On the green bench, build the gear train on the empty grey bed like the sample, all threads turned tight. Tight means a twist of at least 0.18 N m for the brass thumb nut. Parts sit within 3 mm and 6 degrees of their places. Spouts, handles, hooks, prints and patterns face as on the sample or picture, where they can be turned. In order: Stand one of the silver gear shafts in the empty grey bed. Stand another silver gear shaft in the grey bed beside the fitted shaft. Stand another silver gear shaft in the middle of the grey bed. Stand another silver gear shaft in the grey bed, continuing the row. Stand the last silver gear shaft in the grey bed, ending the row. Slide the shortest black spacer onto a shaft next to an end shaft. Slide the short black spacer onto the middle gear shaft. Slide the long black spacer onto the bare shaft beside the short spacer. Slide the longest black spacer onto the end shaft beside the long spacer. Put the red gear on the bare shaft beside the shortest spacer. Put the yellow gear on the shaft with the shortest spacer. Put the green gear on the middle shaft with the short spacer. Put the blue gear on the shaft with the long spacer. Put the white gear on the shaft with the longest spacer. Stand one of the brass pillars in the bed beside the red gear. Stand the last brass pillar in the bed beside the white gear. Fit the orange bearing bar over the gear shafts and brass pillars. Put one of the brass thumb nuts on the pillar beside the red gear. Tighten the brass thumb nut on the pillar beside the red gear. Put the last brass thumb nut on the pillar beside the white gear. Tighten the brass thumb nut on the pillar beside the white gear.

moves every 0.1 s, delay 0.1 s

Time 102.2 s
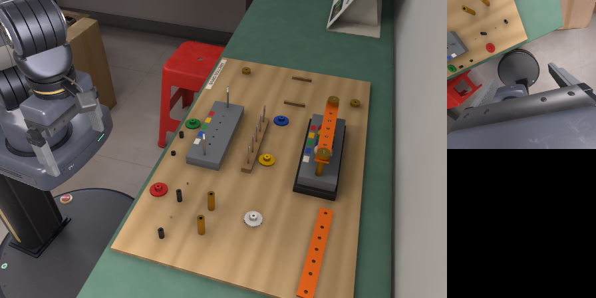C545 R437621371499600500459499409110e386536434

hold
B501505500
B503517500
B505532500
B507545500
B508552500
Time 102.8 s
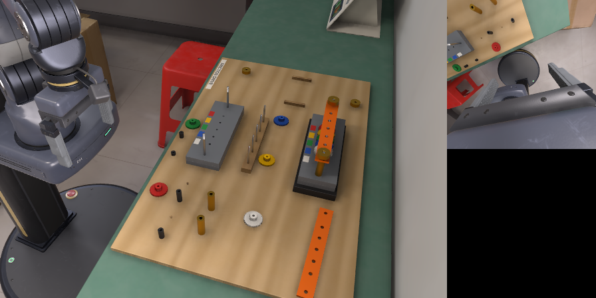C545 R443621381499600500459500409110e393536444

B508553500
B507549500
B506538500
B504523501
hold
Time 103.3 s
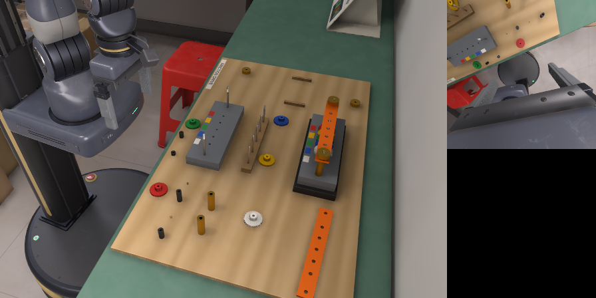C545 R456621402499600499459499409110e406536464

hold
R510502506500500500460 B500500500
R523506517500500500460
R533511524500500500460
R537515526500500500460
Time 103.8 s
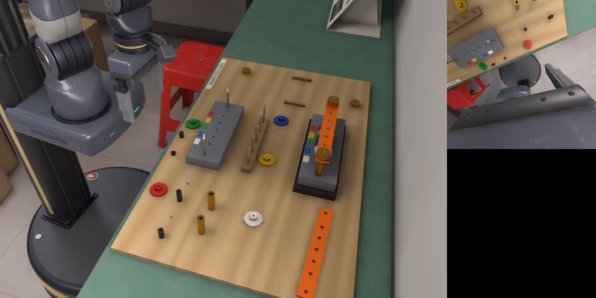C545 R465624407499600499459499409089e408536463

R540517527500500500460
R540518528501500500460
R540519528501500499460
R540519527500500499460
R540519527500500499462
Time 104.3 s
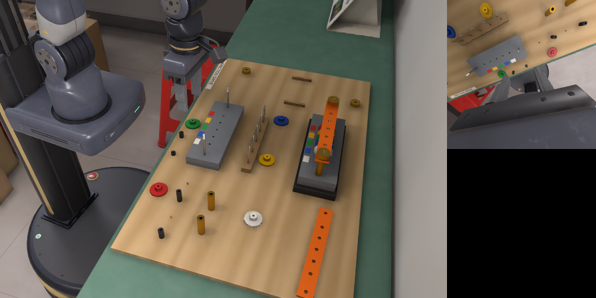C545 R487633422499600499459499409044e420538458

R540520527
R540520527
R539520527
R539520527
R539520527
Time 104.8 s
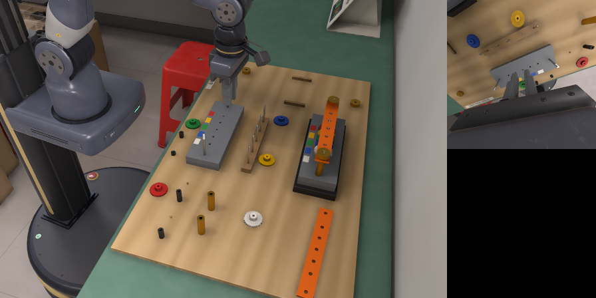C545 R511646438499600499459499409015e438544457

R539520526501500500500
R537520525
R530517521
R522513516
R511506508
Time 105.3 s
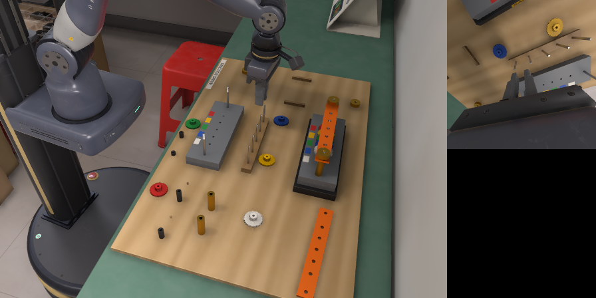C545 R527655449499600500459499409015e455553460

hold
R499499500
hold
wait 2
R498499499
hold
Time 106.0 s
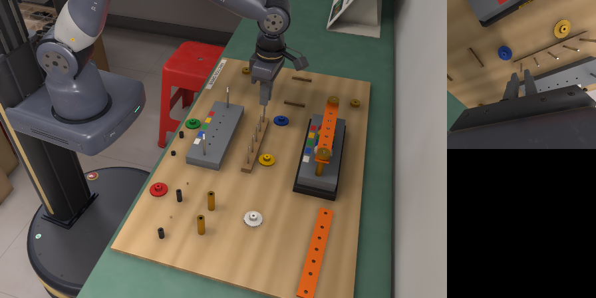C545 R528655450499600500459499409015e456553460

R498499499
R499499499
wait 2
R499507500
R500515500
R500516500
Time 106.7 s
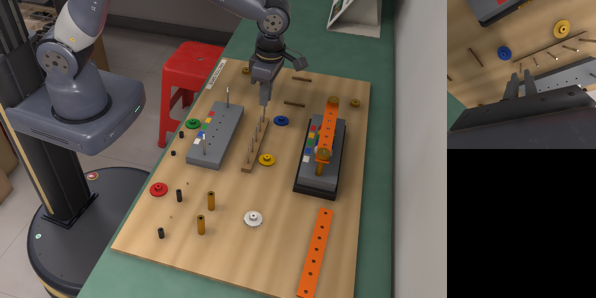C545 R528657450499600500459499409015e457554460

R500512500
R499506500
hold
hold
R499499500500500499485
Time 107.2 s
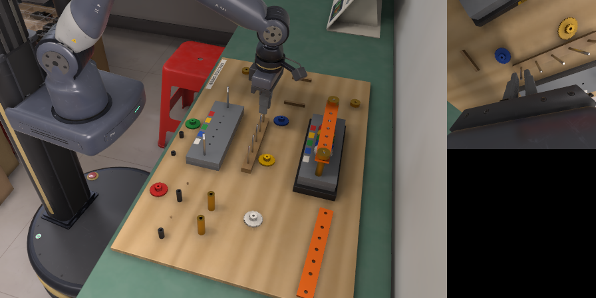C545 R528662450499600500459499409015e459555459

hold
hold
hold
hold
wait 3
R499487499
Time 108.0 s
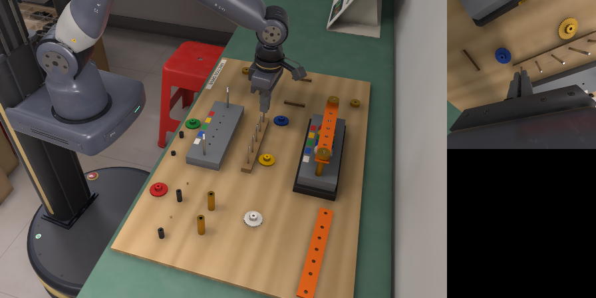C545 R528662450500600500459500409004e459555460

R498475499
R492468500
R483468501
R467475503
R454485504
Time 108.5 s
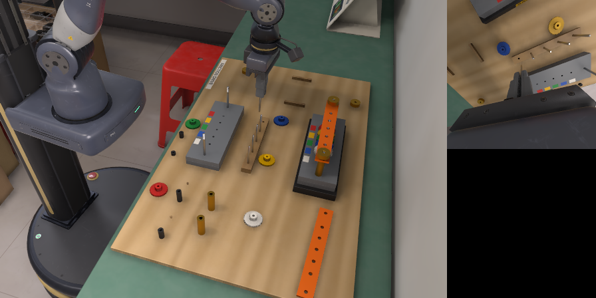C545 R521648450500600500459500409004e447547461

R449496504
R453504504
R469512502
R485517501
R495512500
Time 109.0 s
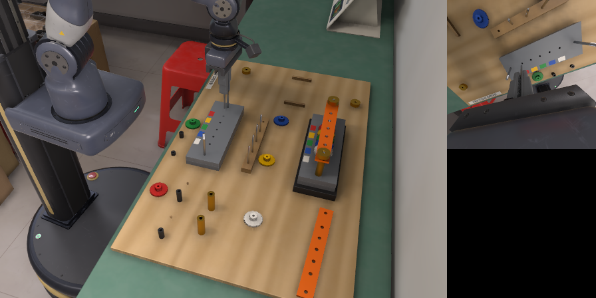C545 R501651452500600500459500409004e434541463

hold
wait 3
R500500500
R501500500
hold
hold
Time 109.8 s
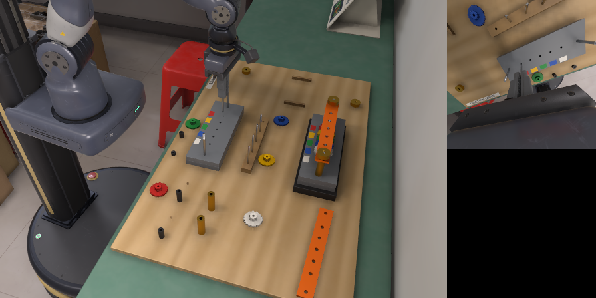C545 R501652452500600500459500409004e435542462

hold
R499504499
R499508499
R500509499
R499508500
R499509500
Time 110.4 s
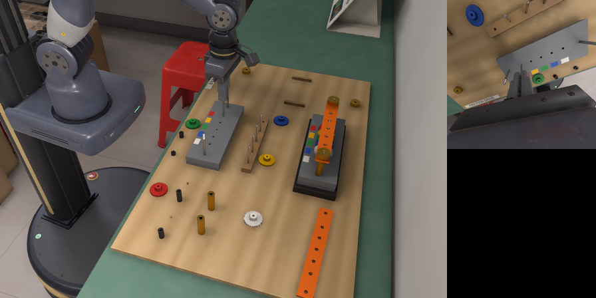C545 R501655452500600500460500409004e437543462

R499509500
R499506499
hold
hold
R499500500500500500510
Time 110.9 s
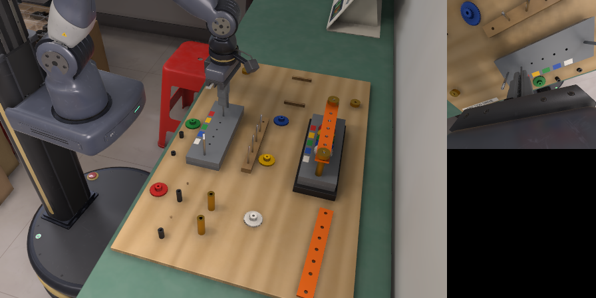C545 R501658452500600500460500409004e438543462

R499500500500500500509
hold
hold
R500493499
R501482499
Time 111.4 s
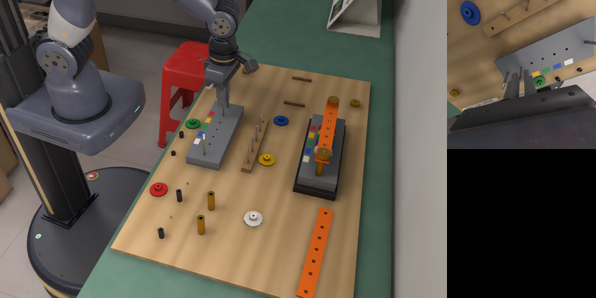C545 R501658452500600500460500409013e438543462

R510479495
R523486488500500500503
R535495481
R542503478
R541508480
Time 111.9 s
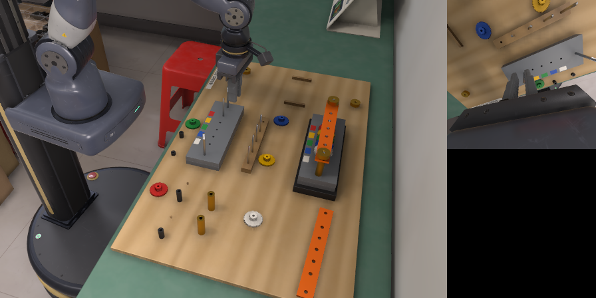C545 R513651446500600500459500409016e446547459

R532509484
R520506490
R507503496
R500500499
hold
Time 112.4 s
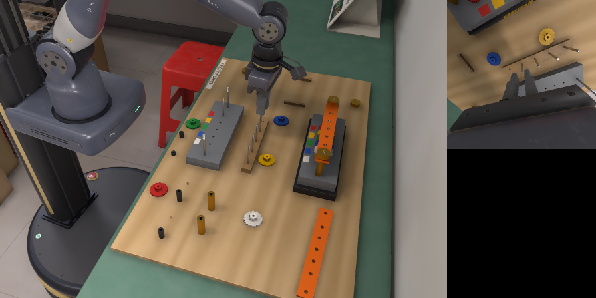C545 R525655440499600500459500409016e454553456

hold
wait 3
R498499500
hold
hold
hold
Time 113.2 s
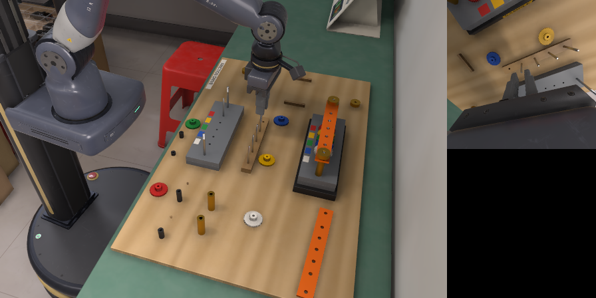C545 R525655440500600500459500409016e454552456

R499508500
R499516500
R499517500
R499512500499500500500
R499506499
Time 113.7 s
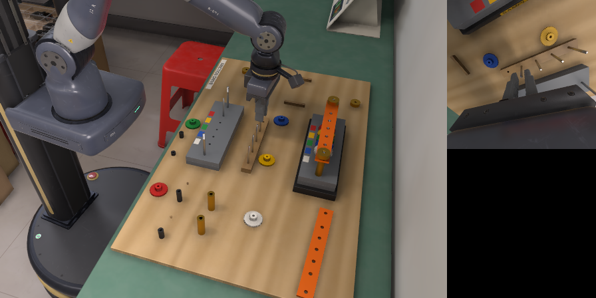C545 R525662440500600499460499409016e457554456

hold
R499499500
R499499500500500500484
hold
hold
hold
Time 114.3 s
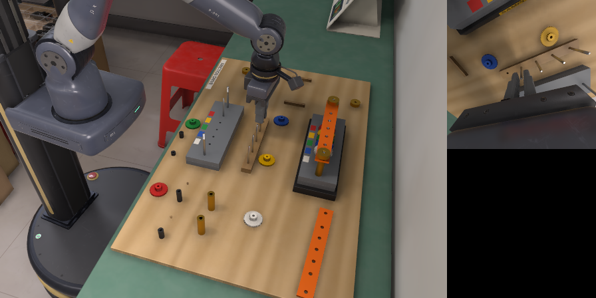C545 R525662440499600499459499409005e457554456

hold
hold
hold
hold
R499487500
R498475500
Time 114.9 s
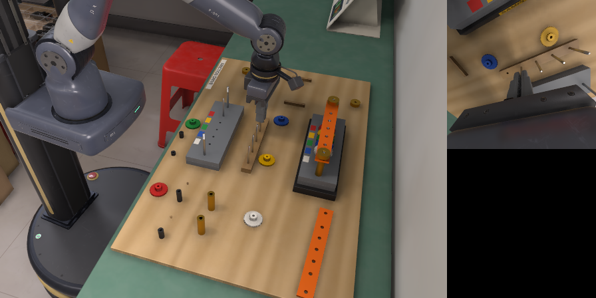C545 R525660440499600499459499409004e456554456

R493468501
R485469503
R469476506
R455486509
R450495509
